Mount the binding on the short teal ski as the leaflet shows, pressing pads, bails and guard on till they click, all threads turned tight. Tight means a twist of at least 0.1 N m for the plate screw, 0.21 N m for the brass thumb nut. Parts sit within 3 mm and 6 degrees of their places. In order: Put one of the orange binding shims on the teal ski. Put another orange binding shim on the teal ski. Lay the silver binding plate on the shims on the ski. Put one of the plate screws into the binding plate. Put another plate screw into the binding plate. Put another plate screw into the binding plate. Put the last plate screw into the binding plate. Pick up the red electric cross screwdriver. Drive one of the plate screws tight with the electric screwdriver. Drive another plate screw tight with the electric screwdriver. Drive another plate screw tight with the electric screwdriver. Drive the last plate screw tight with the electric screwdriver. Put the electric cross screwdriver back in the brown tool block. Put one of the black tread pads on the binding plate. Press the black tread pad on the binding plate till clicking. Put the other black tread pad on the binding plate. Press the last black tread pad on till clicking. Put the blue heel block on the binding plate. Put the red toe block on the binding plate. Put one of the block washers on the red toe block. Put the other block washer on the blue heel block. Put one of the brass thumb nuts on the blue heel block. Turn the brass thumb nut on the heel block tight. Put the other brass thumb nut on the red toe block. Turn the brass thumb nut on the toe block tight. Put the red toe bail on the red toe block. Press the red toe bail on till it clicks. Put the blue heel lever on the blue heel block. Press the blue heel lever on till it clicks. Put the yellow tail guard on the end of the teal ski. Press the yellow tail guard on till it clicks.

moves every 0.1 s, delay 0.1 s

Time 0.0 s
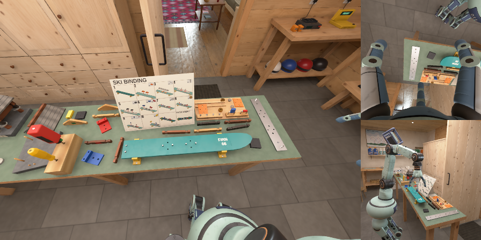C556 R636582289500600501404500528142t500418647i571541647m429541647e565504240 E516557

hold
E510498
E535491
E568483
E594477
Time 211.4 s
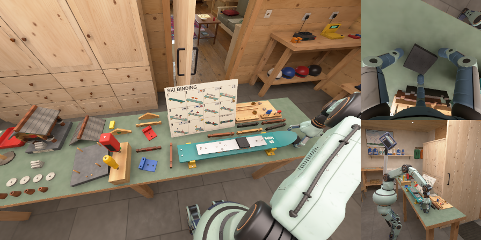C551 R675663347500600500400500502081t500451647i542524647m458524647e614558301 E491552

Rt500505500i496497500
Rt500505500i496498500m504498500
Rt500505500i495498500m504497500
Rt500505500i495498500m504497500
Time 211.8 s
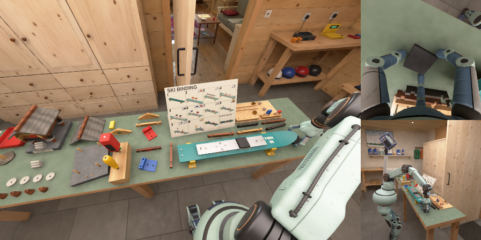C551 R675663347500600500400500502071t500457647i538521647m462522647e614558301 E491552

Rt500505500i495498500m504497500
Rt500506500i500500499m501500500
Rt500501500i498499500m502499500
Rt500505498i492495498m508496498
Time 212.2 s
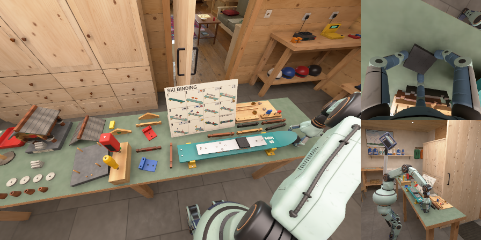C551 R675663347500600500400500502064t500462647i535520647m463521647e614558301 E491552

Rt500508497i486492496m514493496
Rt500511497i484491496m516491496
Rm515492496
Ri484493496
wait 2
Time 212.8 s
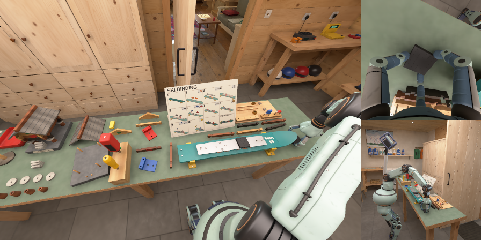C551 R675663347500600499400500502060t500465646i534519646m465519646e614558301 E491552

R500498500m516494497
R500495500
R500486500
R499476500
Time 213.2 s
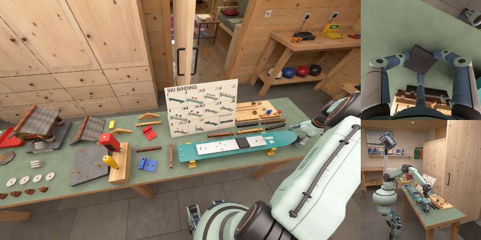C551 R675662347500600499400500502060t500465646i534519646m465519646e614557301 E491552

R499465500
R497459499
R491459498
R482463497
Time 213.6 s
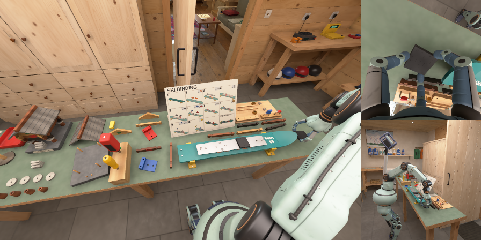C551 R674648347500600500400500502060t500465646i534519646m465520647e611550298 E491552

R471473496500499500500i484494496m516493496
R460483494500498500500
R453492493500498500500
R449497493500498501500
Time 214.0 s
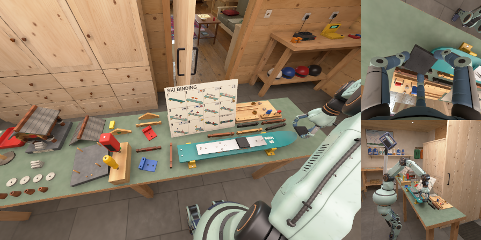C551 R662636345501600500400501501060t500465646i534519646m465520647e601536295 E491552

R448499493499498501500
R448500492499498501500t500508498m517494496
R448500492500498500500
R448500492500498500500
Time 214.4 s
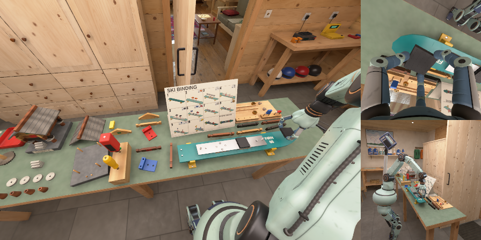C551 R640635342501600500400501498060t500465646i534519646m465520647e587525291 E491552

R448499492500498501500
R449500493500498501500
R449500493499498501500i483495496
R449500492499498501500
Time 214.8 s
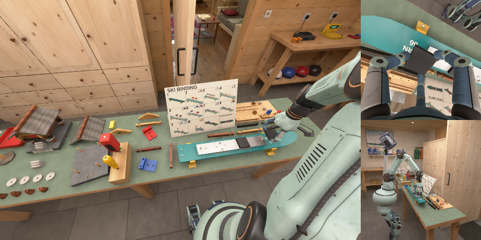C551 R617635339501600500400501495060t500465646i534519646m465520647e575517286 E491552

R449501492500497500500
R449502492
R449503493500498501500i484494496m517495496
R449504493500498501500
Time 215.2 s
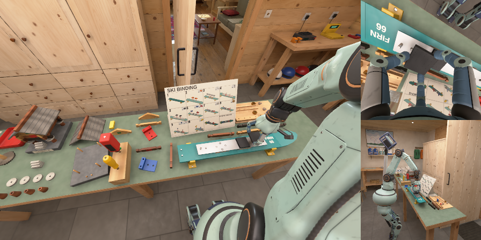C551 R595636336502600500400502492060t500466646i534520646m465520647e564512281 E491552

R449504493500498501500
R450503493500498501500
R451504493500498501500
R456504494500498501500
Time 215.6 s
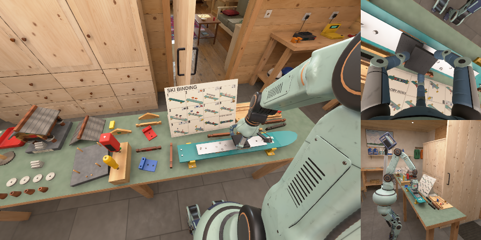C551 R573638332501600500401501489060t500466646i534520647m465520647e556510277 E491552

R465503495
R476502497500499501500
R486501499
R492500499
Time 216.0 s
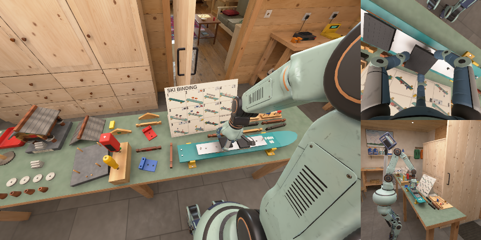C551 R557639330501600500401501487060t500466646i534520647m465520647e552509275 E491552

R496500499
hold
hold
hold
hold
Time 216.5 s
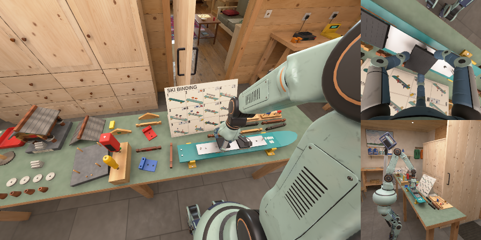C551 R555639330501600500401501486060t500466646i534520647m465520647e551509275 E491552

R500501500t500506498i483495495
R499503500
R499508499499499501500
R499511498
R499510499499499501500
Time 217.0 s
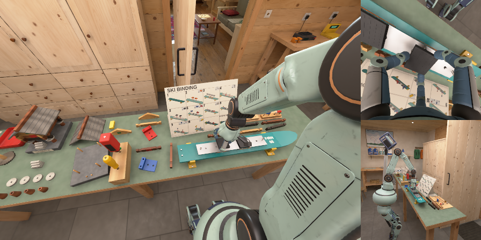C551 R555641330500600499401500486060t500466646i534520646m465520647e552509277 E491552

R499507499
R500504499
hold
hold
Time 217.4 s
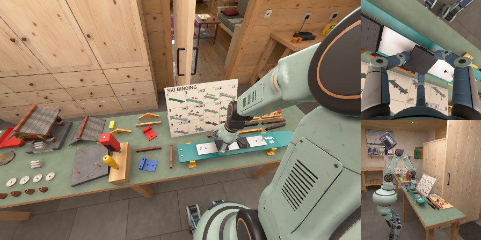C551 R554644329499600498401499485060t500466646i534520646m465520647e552511279 E491552

hold
Rt500506499i483495496m517496495
R500501500501500501500
R500503500
R500504500
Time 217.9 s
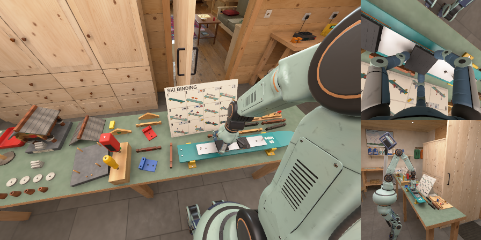C551 R554645329498600499401498485060t500466646i534520646m465521646e552511279 E491552

R500504500
R500504500
R500503499i483496496
R500500500t500505499
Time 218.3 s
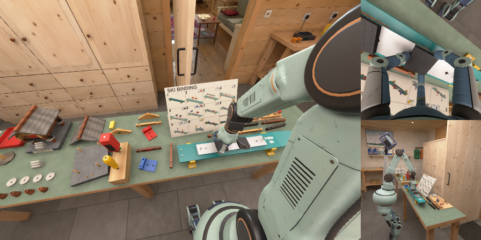C551 R554646329498600499401498485060t500466646i534520646m465521646e552511281 E491552

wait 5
R500500499t500504499i487496497m513496497
Rt500501499i495499499m505499499
Rt500499500i501501500m499501500
R500499500t500497500i503502500m498502500
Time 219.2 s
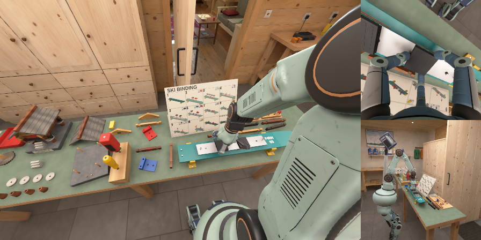C551 R554646329498600499401498485061t500465646i534521646m464521646e552511280 E491552

Rt500495500i504503500m496503500
Rt500489500i507503500m494504500
Rt500491500i505502500m495502500
Ri502500500m500499500
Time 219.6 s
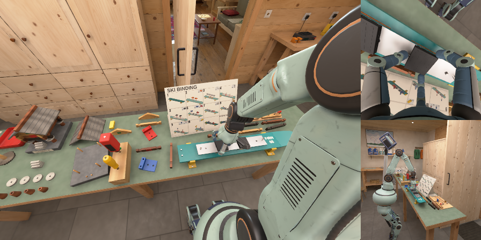C551 R554646329498600499401498485072t500460646i538523646m460524646e552511280 E491552

hold
hold
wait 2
R500497500
R500493501
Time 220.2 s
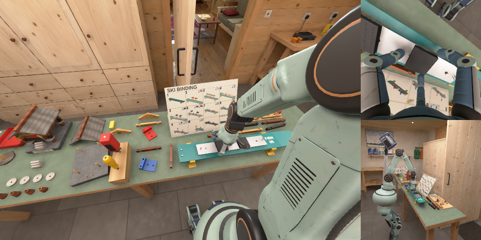C551 R554646329498600499401498485077t500454646i540523646m460523646e552511280 E491552

R502490505
R504491511
R506494517
R508498521500500499500
